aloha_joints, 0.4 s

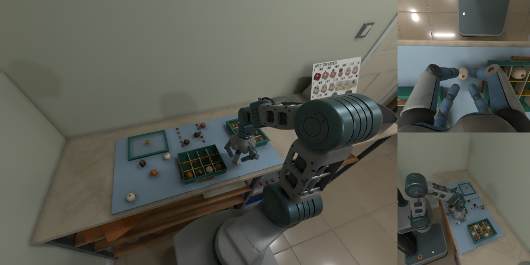R joints 74 -73 2 132 0 46 -47, 382 -165 69, 0 0 -100, 69 72 1, 35, tips 0 -27 158, 27 0 158, 0 27 157, -27 0 157. Torso joints 513. Base. Camera 17 140 705, 66 -20 -73, -29 -96 0
[1.299, -1.274, 0.043, 2.301, -0.007, 0.795, -0.828, 0.22, 0.000, -0.027, 0.158, 0.027, 0.000, 0.158, 0.000, 0.027, 0.157, -0.027, 0.000, 0.157, 0.513, 0.000, 0.000, 0.000]

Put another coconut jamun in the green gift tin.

[1.298, -1.272, 0.052, 2.305, -0.002, 0.782, -0.831, 0.22, 0.000, -0.027, 0.158, 0.028, 0.000, 0.158, 0.000, 0.028, 0.157, -0.027, 0.000, 0.157, 0.513, 0.000, 0.000, 0.000]
